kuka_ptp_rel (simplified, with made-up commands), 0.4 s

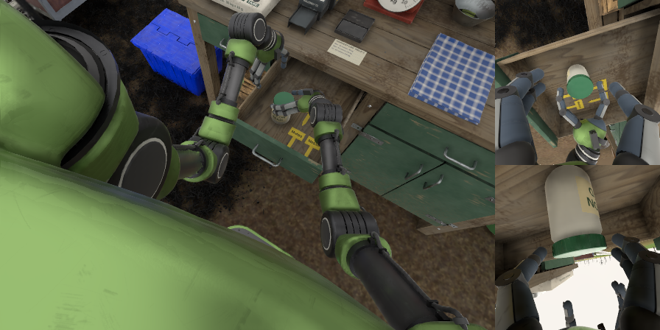R joints -31 26 61 5 -29 -118, 631 220 109, 9 78 -62, -97 20 11, 98, tips 0 -56 146, 12 58 147, -12 59 146. L joints 13 18 100 24 -79 150, 630 295 205, 9 -4 -99, 93 -36 10, 98, tips 0 58 145, 12 -57 147, -12 -57 147. Torso joints 601. Camera 82 32 873, 31 20 -93, 54 -84 0

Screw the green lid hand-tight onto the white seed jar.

R: PTP_REL {A1 1.67, A2 0.27, A3 -9.31, A4 24.73, A5 12.64, A6 -24.85}
R: GRIP(96.7)
R: SET_index({index_x 0.0, index_y -3.3, index_z 0.2})
R: SET_middle({middle_x 0.0, middle_y -5.4, middle_z 1.1})
L: PTP_REL {A1 -8.08, A2 -0.92, A3 -5.46, A4 -12.89, A5 5.81, A6 15.34}
L: GRIP(97.9)
